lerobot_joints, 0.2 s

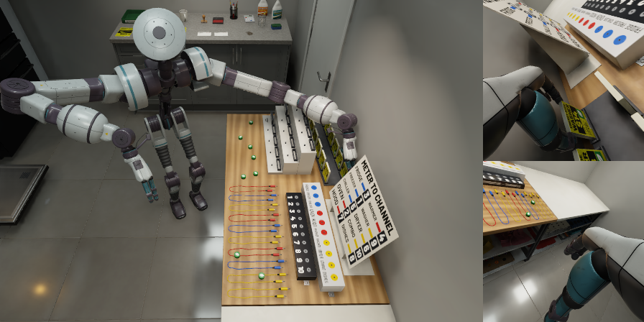R joints -4 115 22 135 64 -52 72, 579 -308 1097, 0 0 -100, 100 0 0, 119, tips 21 -14 152, 30 130 154, 6 130 155. L joints 82 55 -41 48 82 -60 -51, 862 701 962, 11 18 -98, -88 47 -2, 44, tips 21 -14 153, 21 -102 154, 9 -54 85. Torso joints 484. Base. Camera 1521 -386 2194, -58 35 -73, 51 86 1
{"right_j1.pos": -4.2, "right_j2.pos": 114.8, "right_j3.pos": 21.7, "right_j4.pos": 134.7, "right_j5.pos": 63.8, "right_j6.pos": -51.9, "right_j7.pos": 72.1, "right_grip.pos": 100, "right_thumb_x.pos": 21.3, "right_thumb_y.pos": -13.6, "right_thumb_z.pos": 151.9, "right_index_x.pos": 30.0, "right_index_y.pos": 129.6, "right_index_z.pos": 153.6, "right_middle_x.pos": 5.7, "right_middle_y.pos": 130.2, "right_middle_z.pos": 154.5, "left_j1.pos": 81.6, "left_j2.pos": 54.8, "left_j3.pos": -41.3, "left_j4.pos": 48.4, "left_j5.pos": 82.0, "left_j6.pos": -59.8, "left_j7.pos": -51.4, "left_grip.pos": 37, "left_thumb_x.pos": 21.4, "left_thumb_y.pos": -13.8, "left_thumb_z.pos": 152.9, "left_index_x.pos": 21.0, "left_index_y.pos": -102.2, "left_index_z.pos": 154.4, "left_middle_x.pos": 8.6, "left_middle_y.pos": -53.9, "left_middle_z.pos": 84.6, "t1.pos": 484.4, "forward.pos": 0.0, "left.pos": 0.0, "turn_left.pos": 0.0}

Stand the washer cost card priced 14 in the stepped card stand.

{"right_j1.pos": -4.2, "right_j2.pos": 114.8, "right_j3.pos": 21.7, "right_j4.pos": 134.7, "right_j5.pos": 63.7, "right_j6.pos": -52.0, "right_j7.pos": 72.1, "right_grip.pos": 100, "right_thumb_x.pos": 21.2, "right_thumb_y.pos": -13.5, "right_thumb_z.pos": 151.9, "right_index_x.pos": 30.0, "right_index_y.pos": 129.5, "right_index_z.pos": 153.6, "right_middle_x.pos": 5.7, "right_middle_y.pos": 130.2, "right_middle_z.pos": 154.5, "left_j1.pos": 81.6, "left_j2.pos": 54.8, "left_j3.pos": -41.3, "left_j4.pos": 48.5, "left_j5.pos": 82.0, "left_j6.pos": -59.8, "left_j7.pos": -51.4, "left_grip.pos": 24, "left_thumb_x.pos": 22.4, "left_thumb_y.pos": -34.6, "left_thumb_z.pos": 150.9, "left_index_x.pos": 23.1, "left_index_y.pos": -82.4, "left_index_z.pos": 152.5, "left_middle_x.pos": 8.6, "left_middle_y.pos": -53.8, "left_middle_z.pos": 81.2, "t1.pos": 484.4, "forward.pos": 0.1, "left.pos": 0.0, "turn_left.pos": 0.0}
